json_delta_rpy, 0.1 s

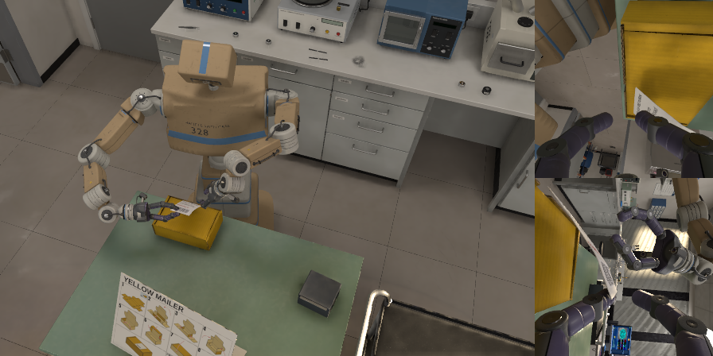R 462 -129 1036, -5 100 -3, -3 3 100, 17, tips 0 -17 146, 0 16 146. L 388 -28 1025, -33 -49 -81, 93 -31 -19, 22, tips 0 20 146, 0 -19 146. Base. Camera 1434 193 2506, -61 1 -79, 0 100 1

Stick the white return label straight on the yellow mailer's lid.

{"right": {"position": {"x": 0.5, "y": -0.9, "z": -5.8}, "rotation": {"roll": -0.4, "pitch": 0.7, "yaw": 0.0}}, "left": {"position": {"x": -2.3, "y": -12.3, "z": -9.0}}}
